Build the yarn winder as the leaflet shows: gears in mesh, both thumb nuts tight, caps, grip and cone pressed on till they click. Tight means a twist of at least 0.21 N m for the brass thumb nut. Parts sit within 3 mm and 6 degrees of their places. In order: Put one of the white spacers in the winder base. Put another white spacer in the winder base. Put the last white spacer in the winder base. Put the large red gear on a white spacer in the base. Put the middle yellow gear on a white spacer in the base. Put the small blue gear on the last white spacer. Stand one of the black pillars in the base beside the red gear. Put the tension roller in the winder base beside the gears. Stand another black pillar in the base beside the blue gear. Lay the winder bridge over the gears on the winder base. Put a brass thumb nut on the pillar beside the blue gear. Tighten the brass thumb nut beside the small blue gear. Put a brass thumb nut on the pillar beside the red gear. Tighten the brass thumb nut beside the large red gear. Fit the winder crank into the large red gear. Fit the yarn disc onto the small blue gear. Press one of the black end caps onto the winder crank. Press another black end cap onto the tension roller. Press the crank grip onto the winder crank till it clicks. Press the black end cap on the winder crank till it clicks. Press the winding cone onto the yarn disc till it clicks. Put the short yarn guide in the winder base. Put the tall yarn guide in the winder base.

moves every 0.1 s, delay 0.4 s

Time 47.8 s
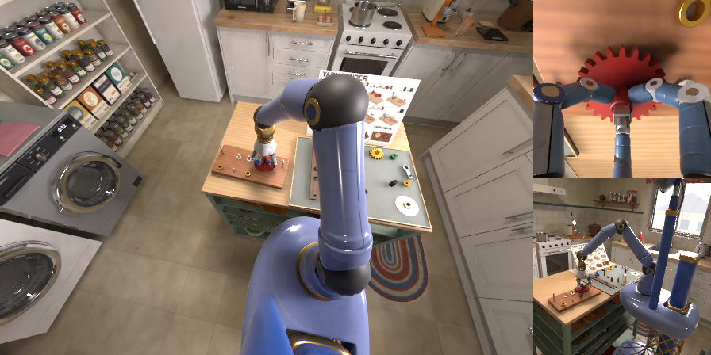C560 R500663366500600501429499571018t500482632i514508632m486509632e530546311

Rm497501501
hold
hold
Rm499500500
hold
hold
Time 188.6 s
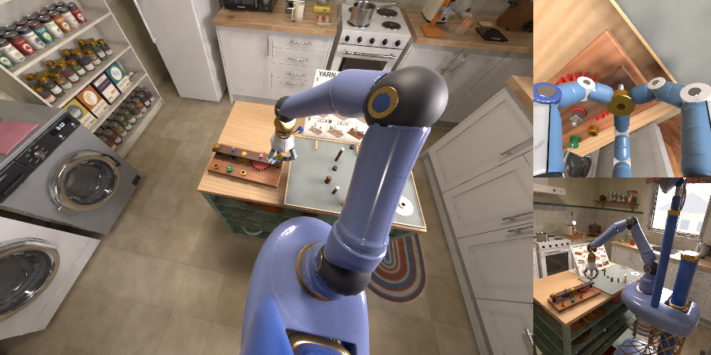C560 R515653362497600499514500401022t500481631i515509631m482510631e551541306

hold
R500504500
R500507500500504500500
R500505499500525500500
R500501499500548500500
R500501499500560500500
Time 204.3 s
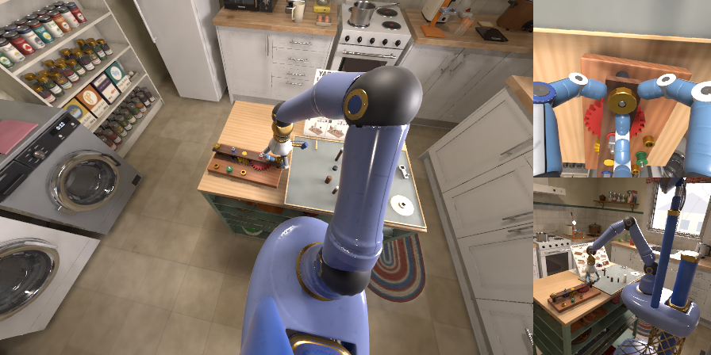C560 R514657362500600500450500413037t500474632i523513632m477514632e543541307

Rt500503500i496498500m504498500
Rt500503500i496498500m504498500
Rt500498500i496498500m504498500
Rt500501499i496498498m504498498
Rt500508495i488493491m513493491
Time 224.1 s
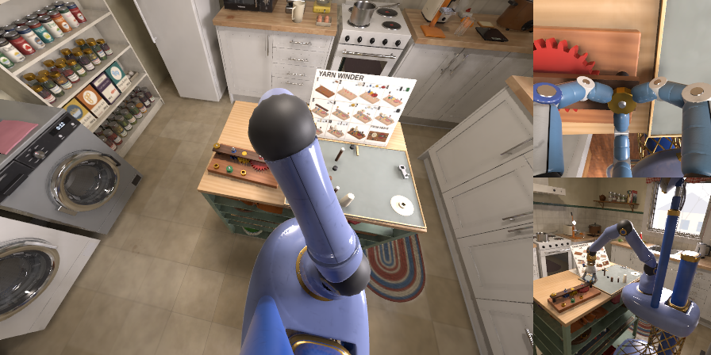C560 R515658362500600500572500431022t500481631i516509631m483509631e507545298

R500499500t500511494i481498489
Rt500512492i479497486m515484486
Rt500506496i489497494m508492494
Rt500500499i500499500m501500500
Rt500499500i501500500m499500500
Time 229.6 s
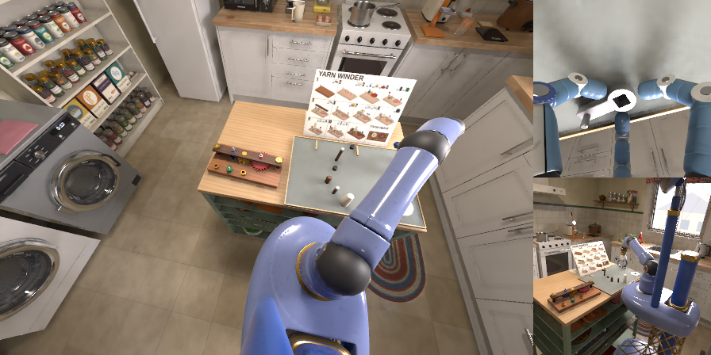C560 R658674364500600500586500550038t500473632i523514633m477514633e596583319

hold
Rt500504500i496498500m505497500
Ri496498500m505497500
Rt500498500i499500500m501499499
Rt500505496i491495494m509494493
Rt500512491i482490486m518490485
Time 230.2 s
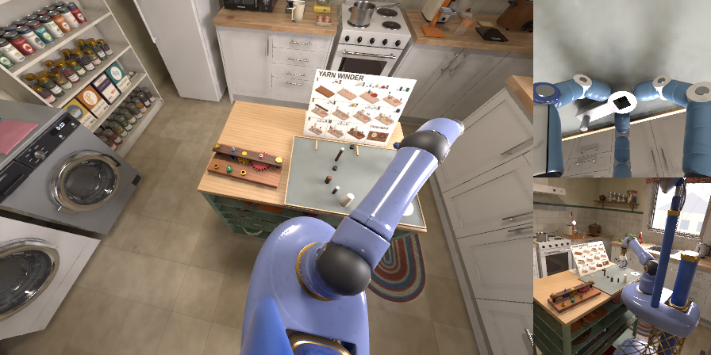C560 R658674364500600500586500550030t500478632i520511633m480511633e596584319

Rt500517489i477487481m523487481
Ri479488483m522488483
hold
hold
R499490500
R496480500
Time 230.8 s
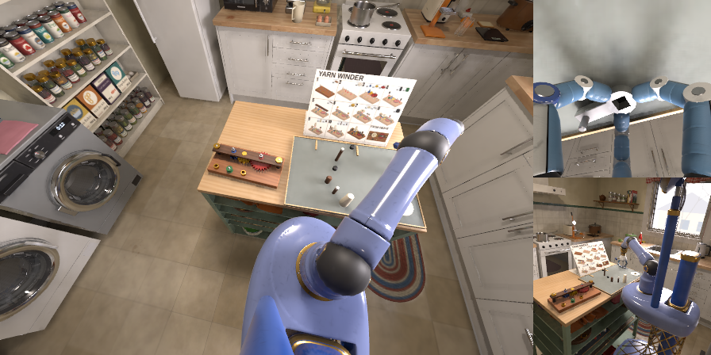C560 R658674364500600500586500550024t500479631i517510631m483509631e596584319

R487467500500497500500e484476501
R475460501499494500500e475465500
R460463501499491500500e467457498
R448471501499488500500
R440480502500486500500
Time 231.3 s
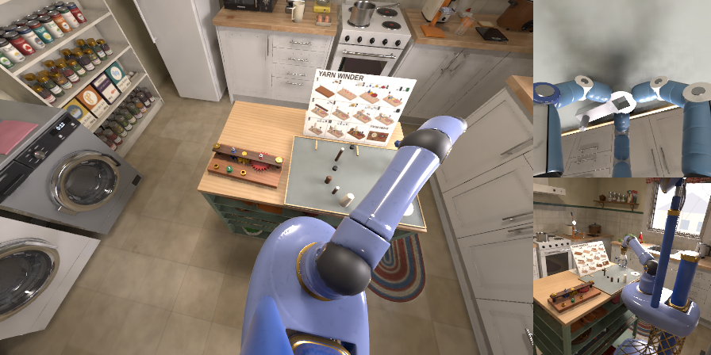C560 R658670364500600500586500550024t500479631i517510631m483509632e595581318

R437487502499486501500
R437491501499486501500
R437492501499485501500
R436492502499485501500
R436493502499486501500
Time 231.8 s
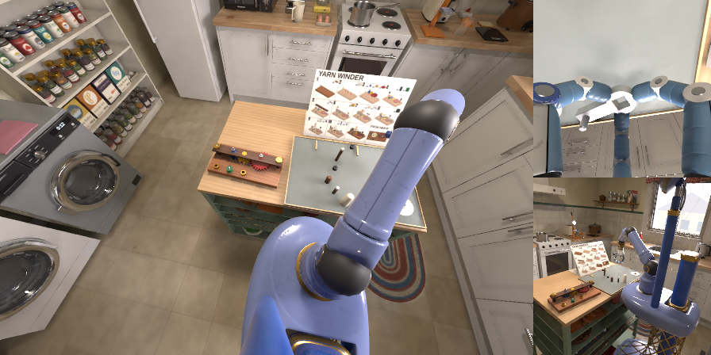C560 R636654365501600501576499565024t500479631i518510631m483509632e578559317

R436494502499485500500
R436493502499485500500
R436493502499485501500
R437493502499486501500t500514491i481488485m520489485
R437493502500486501500t500516490i479487483m521488483
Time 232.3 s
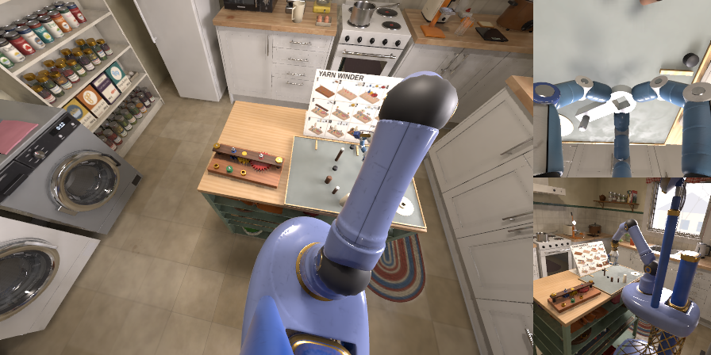C560 R604650365500600500557499582024t500479631i518510631m483509632e560545310

R437492502500486501500t500515491i481488485m520489485
R438493501499486500500t500512492i484490488m516491488
R437493502499485500500t500511493i485490489m515491489
R437493502500485501500m515492489
R437493502500485501500i484490488m516491488
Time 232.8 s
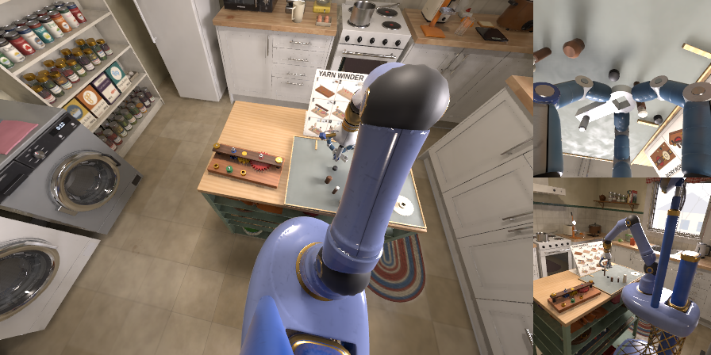C560 R570646366501600500534500594024t500479632i518509631m483509632e547538302

R437493501500485501500i485490489m515491489e479500497
R437493502500486500500i485491489
R437494502500486500500
R437497502500486501500
R442503502500486501500
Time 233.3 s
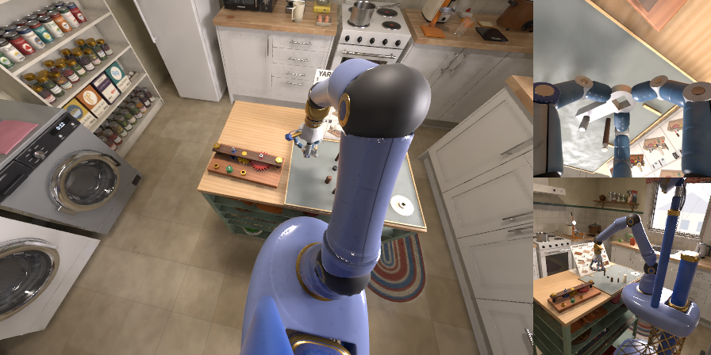C560 R541643366500600500510500599024t500479632i518509631m483509632e537536298

R450509501500488501500t500512492i484490488m516491488
R465514501500492501500t500511493i485490489m515491489
R481516501500496500500t500512492i484490488m516491488
R493511500t500514491i482489486m518490486
Rt500511493i485490489m515491489
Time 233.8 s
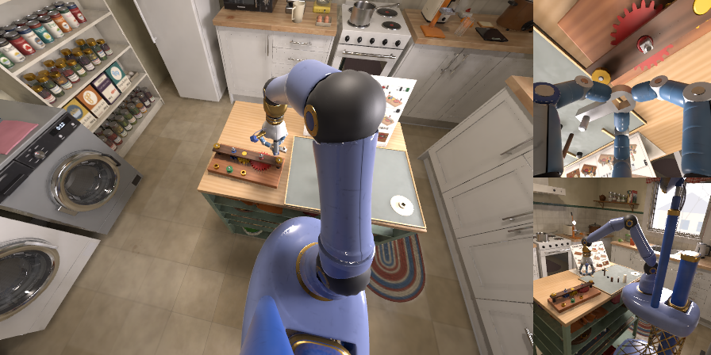C560 R505641367501600500482500598024t500479632i518509631m483509632e526539299

hold
R501499500500500501500
hold
hold
R500507501499501499500
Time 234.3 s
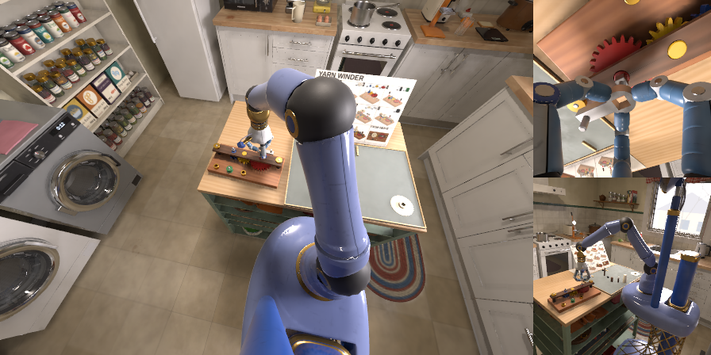C560 R495647367501600500474500597024t500479632i518509631m483509632e521542303

R500515502498502498500
R500518502
R501515500
R501511499
R500508500
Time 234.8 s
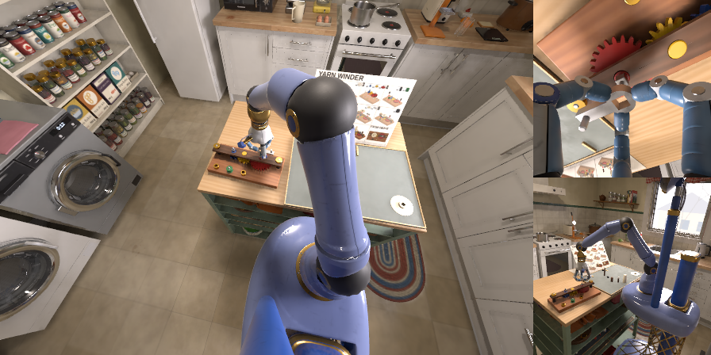C560 R495648367501600499475501597024t500479632i518509631m483509632e521543303

R500505500
hold
hold
R500499500
R500500500
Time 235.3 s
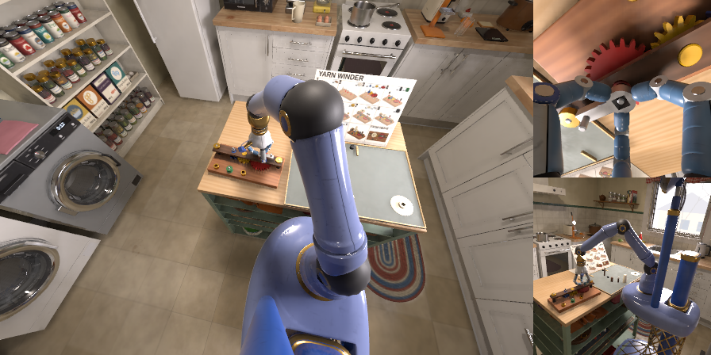C560 R495655368502600498476502597024t500479632i518509631m483509632e519546307

R500503500500499500500
R500506500500498500500
hold
R500501500t500509495i489492493m511493493
R500500500t500503498i496497498m504497498
Rt500499500i501500500m499500500
